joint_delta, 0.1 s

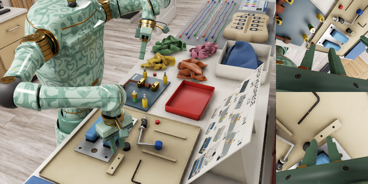R joints 107 64 -100 95 -120 101 25, 520 -391 90, 0 0 -100, -43 -90 0, 22. L joints 110 34 -83 116 -97 78 -97, 431 3 222, 0 -51 -86, 39 -79 47, 30. Torso joints 240. Base. Camera 882 -894 737, -39 72 -57, 90 44 -6

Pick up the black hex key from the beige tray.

R465452534434489505736500 L443604532533547444262500 B500500500
